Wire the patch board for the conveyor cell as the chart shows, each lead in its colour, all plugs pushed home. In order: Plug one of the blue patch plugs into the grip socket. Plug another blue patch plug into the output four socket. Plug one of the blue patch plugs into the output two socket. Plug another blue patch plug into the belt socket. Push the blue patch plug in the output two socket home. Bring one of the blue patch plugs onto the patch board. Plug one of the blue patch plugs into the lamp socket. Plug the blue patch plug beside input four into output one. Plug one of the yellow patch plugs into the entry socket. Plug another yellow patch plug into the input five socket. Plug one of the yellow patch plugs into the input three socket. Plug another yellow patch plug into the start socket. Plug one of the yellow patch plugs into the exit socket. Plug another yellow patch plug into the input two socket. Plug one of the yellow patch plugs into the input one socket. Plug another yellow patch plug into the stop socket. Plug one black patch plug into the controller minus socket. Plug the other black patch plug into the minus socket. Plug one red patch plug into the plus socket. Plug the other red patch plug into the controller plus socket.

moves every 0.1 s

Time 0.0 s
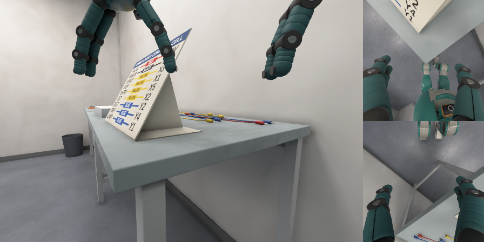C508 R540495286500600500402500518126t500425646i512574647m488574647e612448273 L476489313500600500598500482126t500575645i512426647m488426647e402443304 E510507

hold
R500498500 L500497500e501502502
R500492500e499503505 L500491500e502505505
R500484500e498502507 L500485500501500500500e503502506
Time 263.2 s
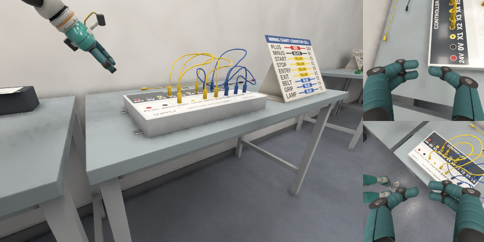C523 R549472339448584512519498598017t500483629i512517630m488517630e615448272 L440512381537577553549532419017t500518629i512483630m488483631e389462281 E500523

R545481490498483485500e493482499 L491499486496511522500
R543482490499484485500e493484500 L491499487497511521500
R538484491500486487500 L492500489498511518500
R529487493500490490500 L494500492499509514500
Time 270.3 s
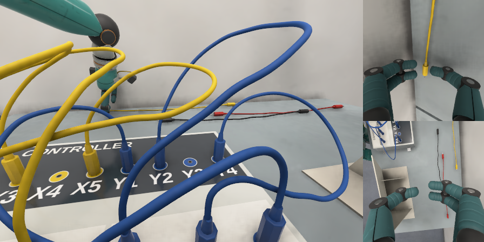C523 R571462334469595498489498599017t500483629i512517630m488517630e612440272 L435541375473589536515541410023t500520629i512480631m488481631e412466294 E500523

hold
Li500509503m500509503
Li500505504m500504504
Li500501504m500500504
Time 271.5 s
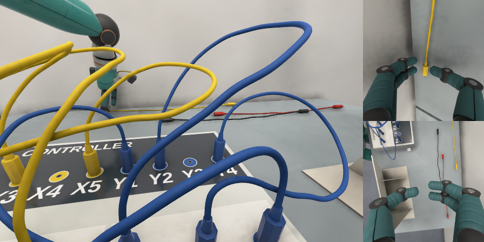C523 R571462334469595498489498599017t500483629i512517630m488517630e612440272 L435541375473589536515541410024t500520630i512479646m488479647e412466294 E500523

L494503500
L489505500500499500500
L492504500
hold
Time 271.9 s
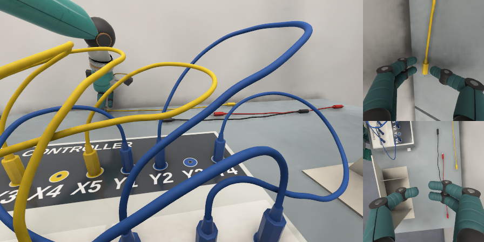C523 R571462334469595498489498599017t500483629i512517630m488517630e612440272 L432543375473589535516541410025t500521629i512479647m488479647e410467294 E500523

hold
L500500501
L498501501
L496503500
L495504500
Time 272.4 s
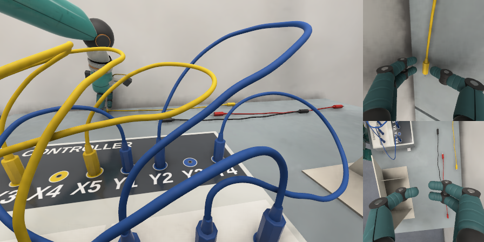C523 R571462334469595498489498599017t500483629i512517630m488517630e612440272 L431544375473589535516541410025t500520629i512479647m488479647e410467294 E500523

L496504500
L496504501
L495504501
L496504501
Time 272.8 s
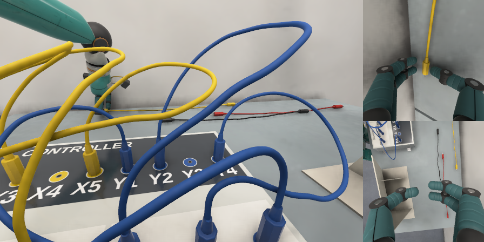C523 R571462334469595498489498599017t500483629i512517630m488517630e612440272 L429545375473589536516541410025t500520629i512479646m488479647e409468293 E500523

L500500500
hold
hold
hold
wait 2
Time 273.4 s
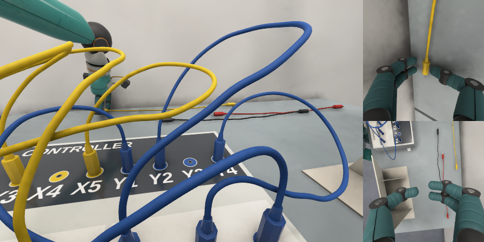C523 R571462334469595498489498599017t500483629i512517630m488517630e612440272 L429545375473589536516541410025t500520629i512479647m488479647e409468293 E500523

L501499495
L502499490
L501499488
L502500488
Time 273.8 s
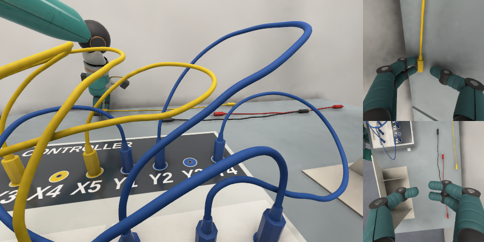C523 R571462334469595498489498599017t500483629i512517630m488517630e612440272 L430545371472589536516541410025t500520629i512479647m488479647e407467292 E500523

L502500488
L502500488
L502500489
L502500489
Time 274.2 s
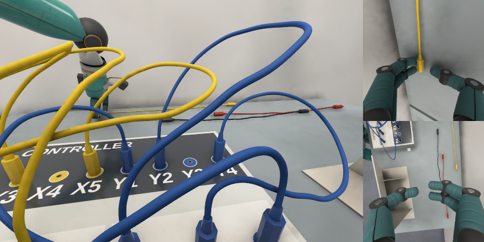C523 R571462334469595498489498599017t500483629i512517630m488517630e612440272 L431545366473589536516541410025t500520629i512479647m488479647e403466291 E500523

L502500488
L502499490
L501499496
L500496502
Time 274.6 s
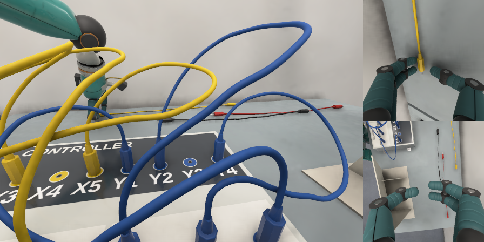C523 R571462334469595498489498599017t500483629i512517630m488517630e612440272 L431544363472589535516541410025t500520629i512479647m488479647e401465290 E500523

L500488504
L500482502e500488499
L499487501
L500495500
